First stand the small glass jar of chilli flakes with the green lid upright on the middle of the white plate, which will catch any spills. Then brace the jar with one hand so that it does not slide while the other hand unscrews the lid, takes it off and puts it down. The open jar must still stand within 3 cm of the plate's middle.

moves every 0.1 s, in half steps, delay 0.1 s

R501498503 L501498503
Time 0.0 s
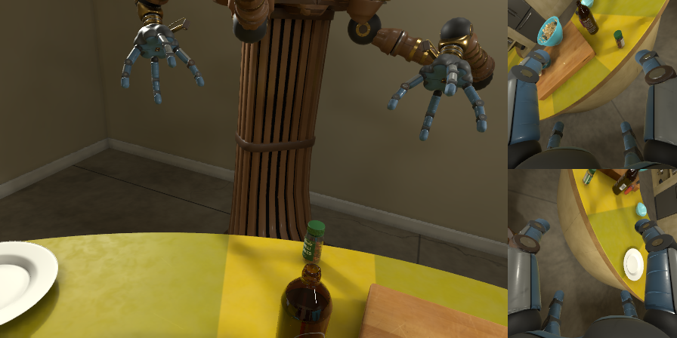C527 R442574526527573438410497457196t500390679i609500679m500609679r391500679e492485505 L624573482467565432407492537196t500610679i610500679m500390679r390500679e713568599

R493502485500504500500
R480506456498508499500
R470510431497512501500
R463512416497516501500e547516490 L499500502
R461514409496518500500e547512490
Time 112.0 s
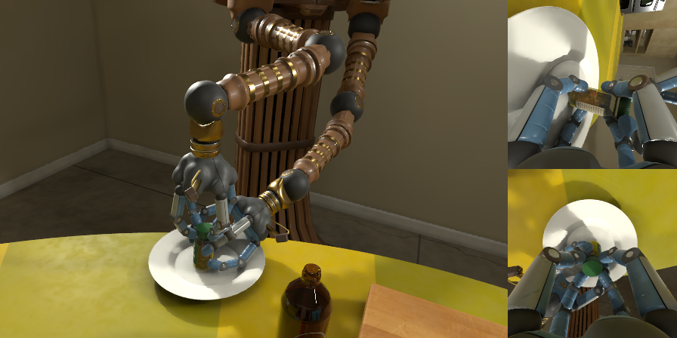C527 R483626422500600500439500579042t500469679i531500679m500531678r469500679e550541502 L483643422425534443524433429051t500536677i531507676m495465676r463498678e586592551

Rt500502500i498500500m500498501r502500500 Lt499492496
Rt500505500i496500500m500496500r504500500 Lt499492497
Ri496500500r505500500 Lt499492497
Rt500505500i495500500m499500500r500501500 Lt499492497
Rt500499500i495500500r499500500 Lt499492497
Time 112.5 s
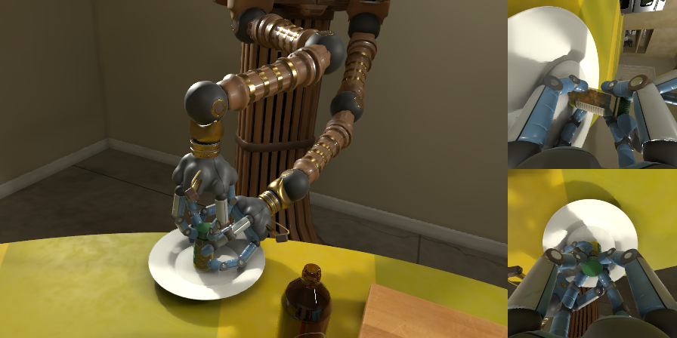C527 R483627422500600500439500579037t500473679i528500679m501529679r471500679e550541502 L483643422425534443524433429051t500536677i531507676m495465676r463498678e586592551

Rt500503498i496500498m499495498r505500498 Lt499492497
Rt500507496i492500495m500489495r512500495 Lt499492497r516512493
Rt500510496i489500494m500486494r516500494 Lt499492496
Rt500507497i491500496m500489496r512500495 Lt499492496
Lt499492496
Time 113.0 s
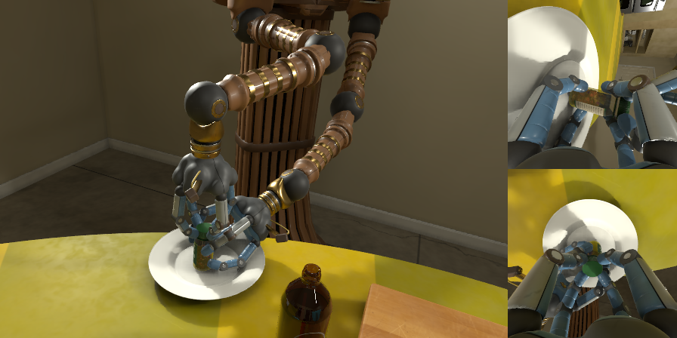C527 R483627422500600500439500579035t500474678i527500678m501528678r472500679e550541502 L483643422425534443524433429051t500536677i531507676m495465676r463498678e586592551

Ri491500496 Lt499492497
Rr510500495 Lt499492497
Lt499492497
R501498503500496500500 Lt499492497
R501496503500478500500 Lt499492496
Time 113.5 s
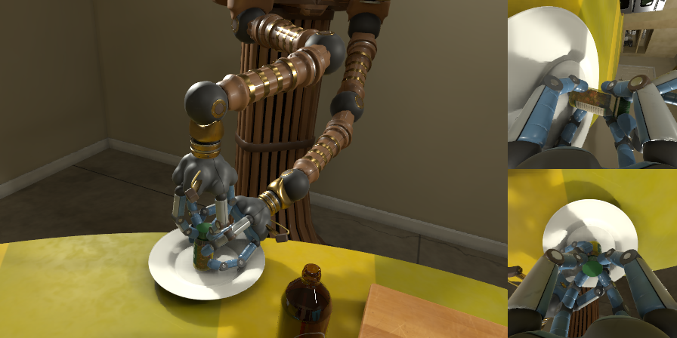C527 R483627422500600500438500579035t500474679i527500678m501528679r472500679e550541502 L483643422425534443524433429051t500536677i531507676m495465676r463498678e586592551

R501496503500454500500e493502497 Lt499492496
R501496503500432500500i490500495m500489494r511500495 Lt499492496
R501496503500420500500t500508496i489500494m500487493r513500494e491500497 Lt499492496
R499496502500414500500t500509496i487499494m500486493r514500494 Lt499492496
R499496502500410500500t500510495r515501493e491502497 Lt499492496
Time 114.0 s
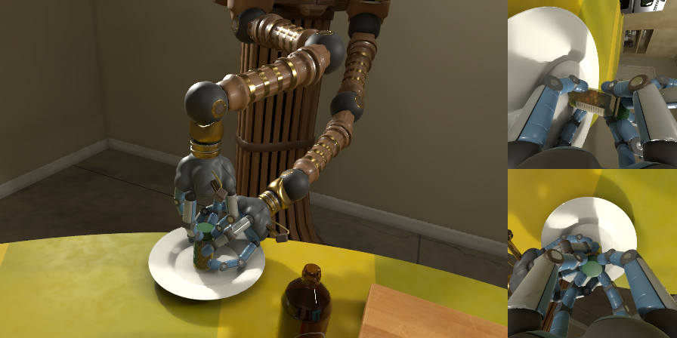C527 R483627422500600500406500534035t500474679i526500678m500528678r472499679e550541502 L483643422426534443524433429051t500536676i531507676m495465676r463498678e586592551

R501496503498410499500m500486494 Lt499492497
R500496504498418499500r515503493e489502494 Lt499492497
R499498504500450500500m502486493r514505493 Lt499491497
R499498504500482500500 Lt499491497
R499498502 Lt499491496
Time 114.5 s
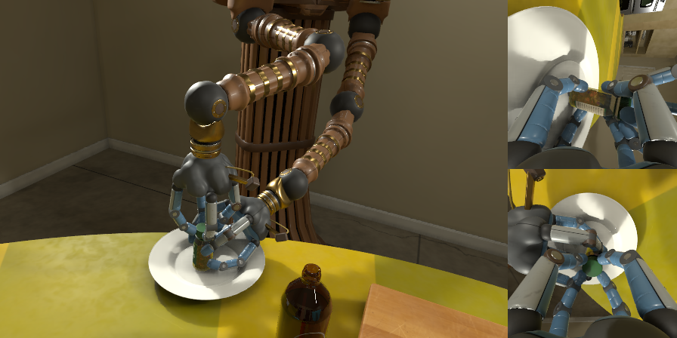C527 R483626422500600501405500470034t500474679i526501678m500528678r473498678e550540501 L483644422426535442524433430052t500536677i531507676m494465676r463498678e585591551

Lt499491496
R501498503496492499500 Lt499491496
R501498503496460499500 Lt499491496
R501496503498424499500i486499493m500486494e494500498 Lt499491496
R501496503498408499500 Lt499491496
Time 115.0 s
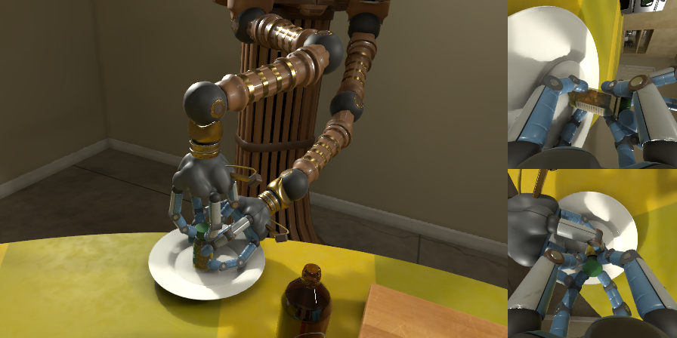C527 R483627422500600501413501450034t500474679i527500678m501527678r472500678e550541501 L483644422426534443524433429051t500536677i531507676m494465676r463499678e585591551

R501496503498406499500e493500497 Lt499492496
R501496503498406499500 Lt499492496
R501496503500406500500e493502497 Lt499492497r517511492
R501496503500404500500 Lt499491496
R502496501500404500500e491502497 Lt499492497
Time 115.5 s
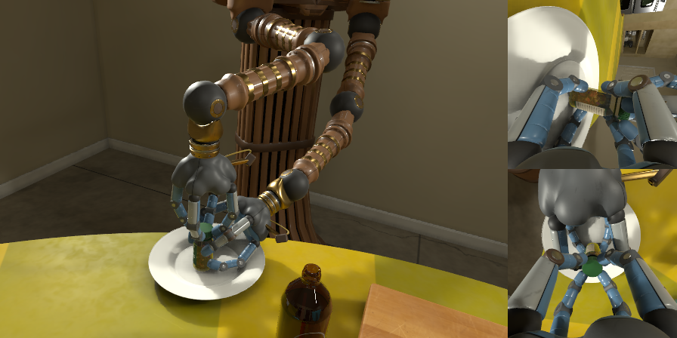C527 R483626422500600501485501401034t500474679i527500678m501527678r473500678e550540501 L483644422426534443524434429051t500536677i531507676m494465676r463499678e585592551

R502496501500406500500 Lt499491497
R501496503500406500500e493502497 Lt499491497
R501496503500404500500 Lt499491496
R504496501500406500500m499487494r513501495e493500497 Lt499491496
R504496501500406500500 Lt499491496
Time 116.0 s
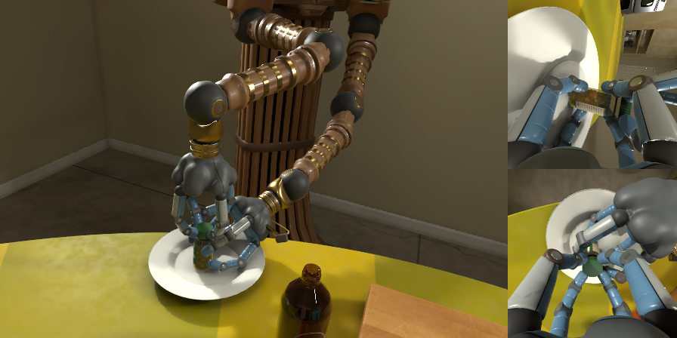C527 R483626422500600501569501427034t500474679i527499679m502528678r473500678e550540501 L483644422426534443524434429051t500536677i531507676m494465676r463498678e586592551

R501494503500412500500e491500497 Lt499492496
R501492503500446500500 Lt499492496
R503490503500482500500 Lt499491496
R503492503t500509496i488499494m499489495r511500495 Lt499491496
R501494503t500507497i490499495m499491496r509500496 Lt499492496
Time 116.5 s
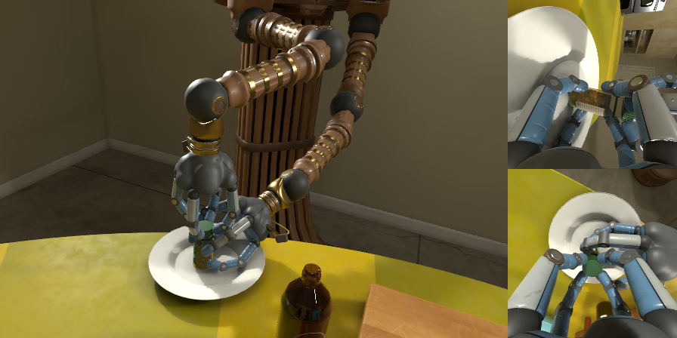C527 R483625422500600501596500470034t500474679i526499678m501527678r472500679e550538501 L483643422426534443524434429051t500536677i531507676m495465676r463498678e586591551

Lt499492496
Ri490500495 Lt499492496
R501494503 Lt499491496
R502476501 Lt499491496
R506458496 Lt499492496
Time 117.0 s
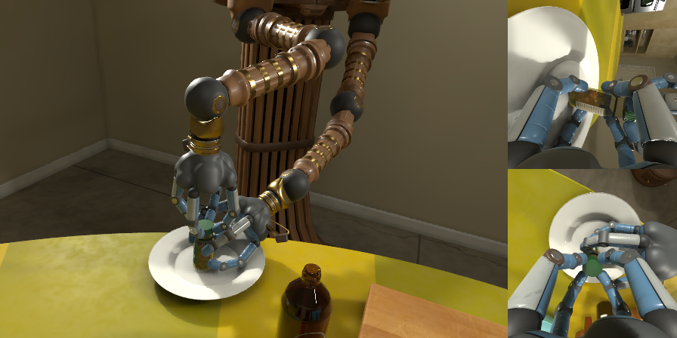C527 R483624422500600501595501470035t500473679i527499678m501528678r472500679e550538501 L483643422426534443524434429051t500536677i531507676m495465676r463498678e585591551

R517444483 L505498510t499492496
R530442466e481476493 Lt499492496
R544450446e470480489 Lt499492497
R553462432500502500500e461496485 Lt499492497
R557474432498514499500t500508496m499490496r510499496e456504481
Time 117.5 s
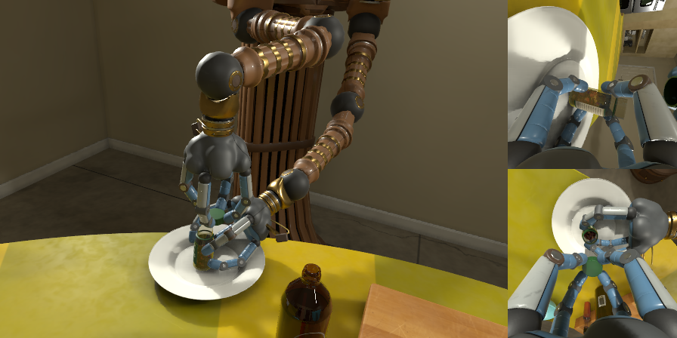C527 R490611412499600501595501470035t500473679i527499678m501528678r472500679e548532501 L483643422425534443524433429051t500536676i531507676m495465676r463498678e586592551

R561478439498528499500t500509496i488500495m499489495r512499495 Lt499492497
R572484456498534499500t500510495i487500494m499487494r513499494 Lt499492496
R583488473498536499500t500511495r514500494 Lt499492496
R589494495499536497500m499486494 Lt499492496
R589500512498534499500t500510495i486499493e536504513 Lt499492497
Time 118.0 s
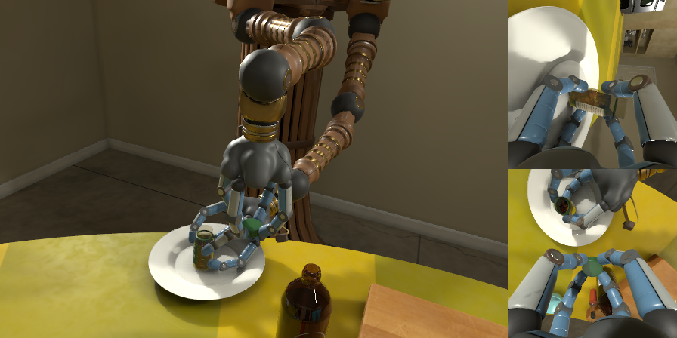C527 R510606399499600501583501445034t500474679i526500678m500528678r472500679e542532498 L483643422425534443524433429051t500536676i531507676m495465676r463498678e586592551

R588502522498534499500e546500519 Lt499492497
R589502525498534499500e547504522
R589502525498536499500e544506521 Lt499492497
R589504525500536500500 Lt499492497m515511495
R587510524501534498500 Lt499492497
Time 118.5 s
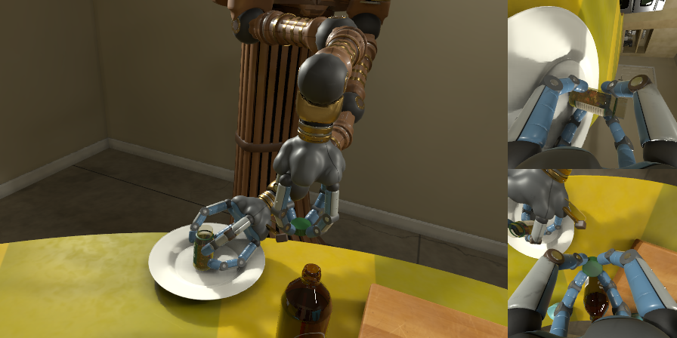C527 R534608404500600500560500420034t500474678i526500678m500528679r472500679e558532506 L483643422425534443524433429051t500536676i531507676m495465676r463498678e586592551

R579524523501534498500 Lt499492496
R561546519500534500500 Lt499492496
R542568513500534500500e504540501 Lt499492497
R521582508500530500500e491544495 Lt499492497
R507586505500524500500e483550489 Lt499492497
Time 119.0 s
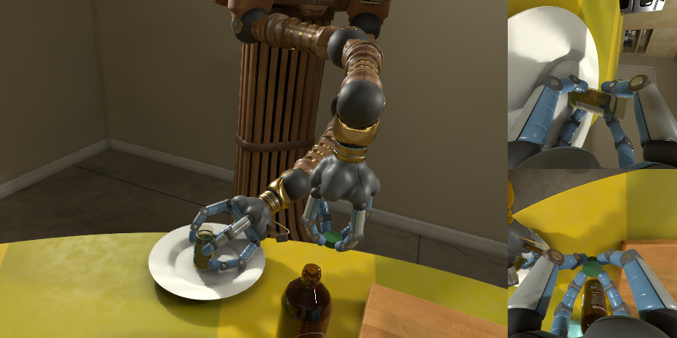C527 R550618408500600501533501406034t500474678i526500678m500528679r472500679e567538512 L483643422425534443524433429051t500536676i531507676m495465676r463498678e586592551

R500584504500514500500e477552487 Lt499492497
R501578503e478550492 Lt499492497
R500570504e478544490 L503498510t499492496
R500562504i487499494m500486493r515499493 Lt499492496
R501546503 Lt499492496
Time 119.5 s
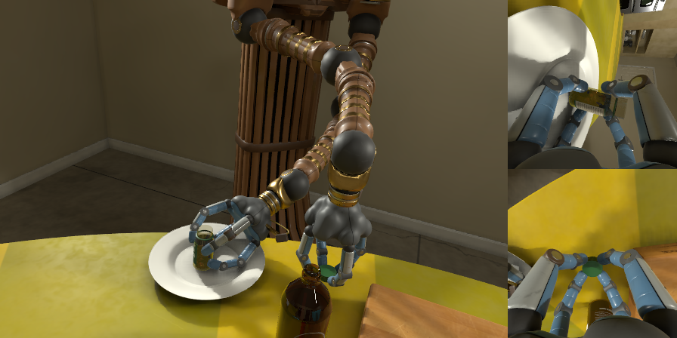C527 R551643408500600501522501403034t500474678i526500678m500528679r472500679e565550510 L483643422425534443524433429051t500536676i531507676m495465676r463498678e586592551

R500540504t500507497i492499497m500490496r510499496 Lt499492497
R500528504 Lt499492497
R500520504 Lt499492497
R501510503i491499496 Lt499492497
Ri490499495m499490495r510500495 Lt499492497
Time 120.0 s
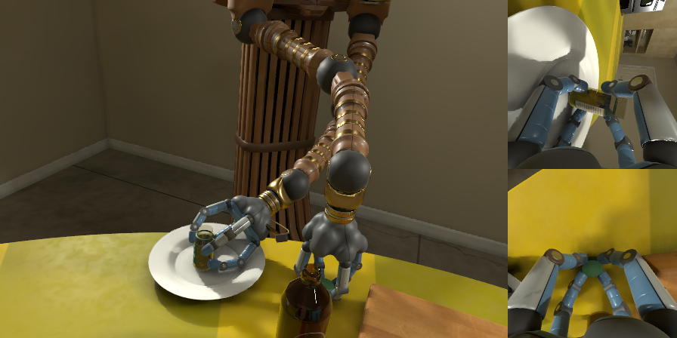C527 R551651408500600501522501403034t500474679i527500678m501528679r473499679e563557510 L483643422425534443524433429051t500536676i531507676m495465676r463498678e586592551

Rt500509496i488499495m499489495r511501495 Lt499492497
Rt500510495i487499494m499487494r513501494 Lt499492497
Rt500508496i490500495m499490495r510500495 Lt499494498i491492497m506509497r513504495
R501502503t500503499i496500499m500496499r503500499 L504498508t500498499i497496499m504503499r504503498
R501500503t500499500i501500500m500501500r499500500 L504494508t500501500i501500500m500499500r499500500
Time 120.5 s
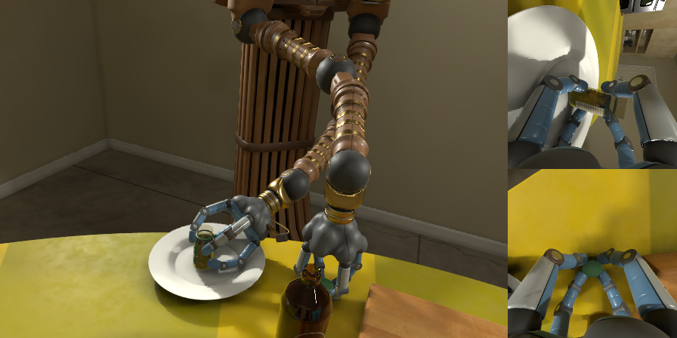C527 R551651408500600501522501402034t500474678i527500678m501527678r473499678e562557510 L483643422425534443524433429051t500536677i531507676m495465676r463497678e586592551

R501498503t500498500i502500500m500501500r499500500 L504492506t500502500i502499500r499501500
R500496504t500498500i502500500m500502500r498500500 L504490506t500502500i502499500m501498500r498501500
R500490504t500498500i502500500m500503500r498500500 L504486506t500502500i503499500m501497500r498502500
R500480504t500494500i506500500m500506500r494500500 L506484507t500506500i508498500m502493500r493502500
R502464505t500489500i511500500m499511500r489500500 L505482508t500515501i518495501m504485501r486502500
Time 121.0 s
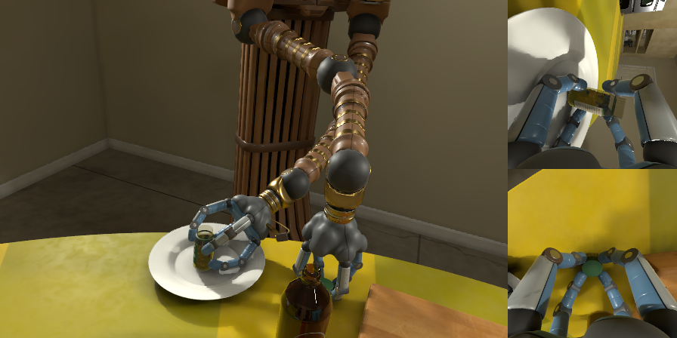C527 R551650408500600501522501403040t500471679i530500679m501530678r470499679e563556510 L483642422426534443524434429058t500539677i535507676m495461677r460498678e587593550

R502450505t500484500i516500500m499516500r484500500e496474494 L505484510t500517501i519494502m504483502r485502501
R500438504t500483500i518500500m499518500r482501500 L507484511t500511501i517496502m503488502
R499430502t500482500i519500500m500519500r481501500 L513486511t500504501i513496502m502494501
R501424503500500500500t500482500i519500500m500519500r481500500 L525488520i510496501
R501420503t500482500i519500500m500519500r481500500e496462494 L536486528i509496501
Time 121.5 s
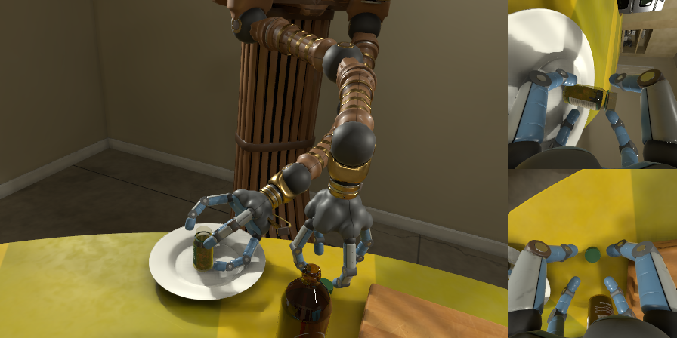C527 R551635408500600500522500403086t500447679i552500679m500553678r447500679e566549511 L484639423426534443524433429091t500555679i554501679m499445679r445500679e591593550

R500428506t500482500i519500500m500519500r481500500e496464494 L550482542m501499500
R496438511t500482500i519500500m500519500r481500500e497472497 L560478557e607544516
R490446515500494506500t500482500i519500500m500519500r481500500e506480502 L569476568i502498500
R484450520498486510500t500482500i519500500m500519500r481500500 L574472577i501499500
R480458525499482515500t500484500i517500500m500517500r483500500 L578474578i496501500
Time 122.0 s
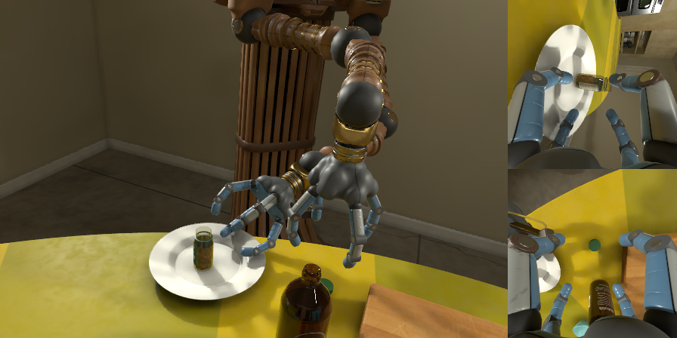C527 R550618410498600500526500403143t500418679i580500679m500581679r419500679e570538513 L500635435426534442524433430091t500555679i561498679m500445679r445500679e617604554

R474462524498480516500m500511500r489500500 L582476573502498501500i495502500e581550558
R471472527498480516500 L584482567502496501500
R467480531500480517500 L586486562502496501500
R467486531500480517500 L589488559503496499500
R467488531500480517500 L592488558503496499500
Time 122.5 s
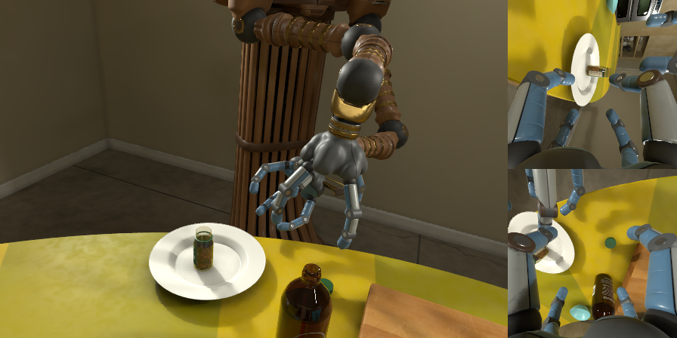C527 R541610417484599496544504410170t500406679i594500679m500595679r406500679e578537520 L523630454429535439527434430091t500555679i557500679m500445679r445500679e638621573

R465490532501480520500e522512521 L593488554503494499500
R462490533501480520500e520514520 L594490552503494499500e546528566
R465490532502480518500 L596490546501494496500
R463494531504480518500 L600490541501496496500
R462498528504482518500 L599490537503496499500
